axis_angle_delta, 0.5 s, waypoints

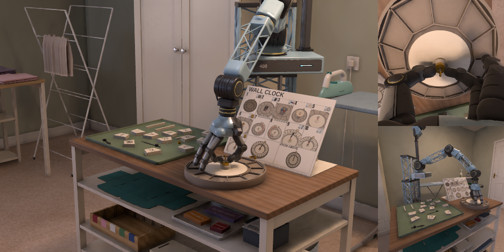R 810 -321 55, 0 -4 -100, 28 -96 3, 16, tips 0 -23 158, 30 100 173, 0 17 160, -30 100 174. Base. Camera 2712 -591 708, -96 7 -26, 7 100 0

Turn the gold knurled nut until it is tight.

position: -0.1 0.0 0.1; rotation: -0.02 0.00 -1.00 51.5; gripper: 0.1; thumb: 0.0 0.3 -0.1; index: 0.0 0.0 0.0; middle: 0.0 -0.5 -0.3; ring: 0.0 0.0 0.0
base: 0.0 0.0 0.0
